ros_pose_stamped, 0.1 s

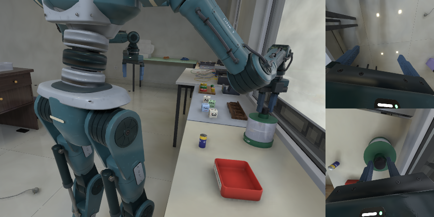R 431 -472 142, 0 0 -100, 67 -75 0, 38. L 463 218 168, 0 0 -100, 0 100 0, 110. Base. Camera -394 -492 369, 82 48 -33, 52 -85 6
right_pose: {position: {x: 0.4306, y: -0.4715, z: 0.1418}, orientation: {x: -0.935, y: -0.356, z: -0.001, w: 0.001}}
right_gripper: {position: 0.0378}
left_pose: {position: {x: 0.4634, y: 0.2183, z: 0.1684}, orientation: {x: 0.000, y: -1.000, z: 0.000, w: 0.001}}
left_gripper: {position: 0.1100}
base: {forward: 0.0000, left: 0.0000, turn_left: 0.000}

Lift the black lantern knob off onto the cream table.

right_pose: {position: {x: 0.4308, y: -0.4715, z: 0.1419}, orientation: {x: -0.935, y: -0.355, z: 0.003, w: 0.002}}
right_gripper: {position: 0.0012}
left_pose: {position: {x: 0.4635, y: 0.2183, z: 0.1683}, orientation: {x: 0.000, y: -1.000, z: 0.000, w: 0.001}}
